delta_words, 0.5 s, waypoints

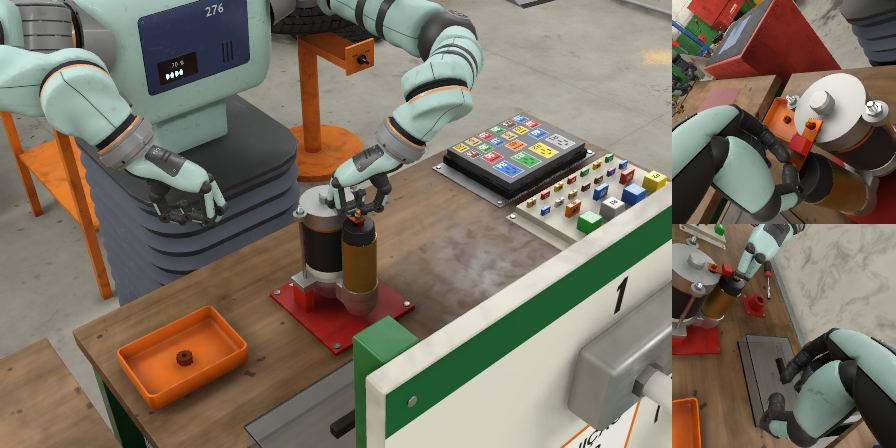R -187 543 727, 0 100 0, 98 0 -20, 6, tips 14 26 91, 15 52 91, 5 37 62. L 8 609 827, 0 100 0, 98 0 18, 0, tips 15 -29 90, 15 -47 92, 5 -36 56. Base. Camera 795, -2 60 80, 100 3 0

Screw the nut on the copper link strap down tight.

R tipaway 0 open 1t500500500i500500500m500500499 L down 1 cw 5 open 5t500504500i500497500m500500502 B500500500
